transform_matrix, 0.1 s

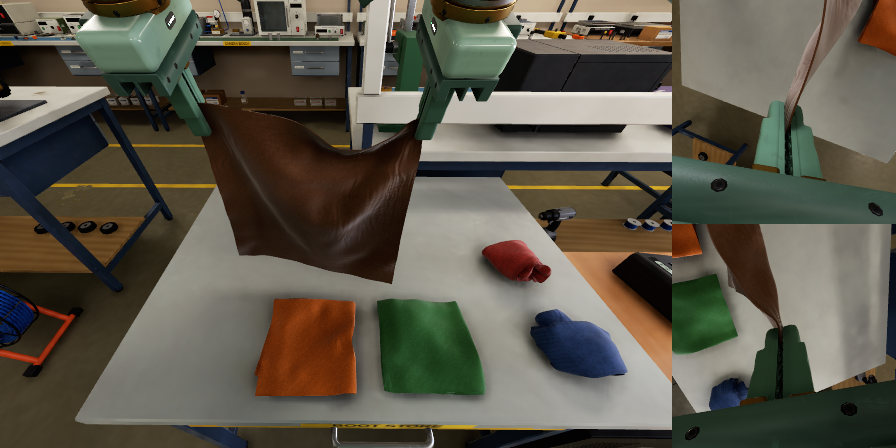R 509 -110 1140, 31 0 -95, 95 0 31, 2. L 512 167 1144, 31 0 -95, -95 1 -31, 2. Base. Head 0 43. Camera 197 0 1268, 73 0 -68, 0 -100 0
right matrix: 0.000 0.952 0.307 0.509 1.000 0.001 -0.003 -0.110 -0.004 0.307 -0.952 1.140; gripper: 0.002
left matrix: -0.005 -0.950 0.313 0.512 -1.000 0.005 0.000 0.167 -0.001 -0.313 -0.950 1.144; gripper: 0.002
base: 0.000 0.000 0.000
head: 0.000 0.752

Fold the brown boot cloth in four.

right matrix: 0.000 0.952 0.306 0.509 1.000 0.001 -0.004 -0.109 -0.004 0.306 -0.952 1.140; gripper: 0.000
left matrix: -0.005 -0.950 0.313 0.512 -1.000 0.005 -0.001 0.168 -0.001 -0.313 -0.950 1.144; gripper: 0.005
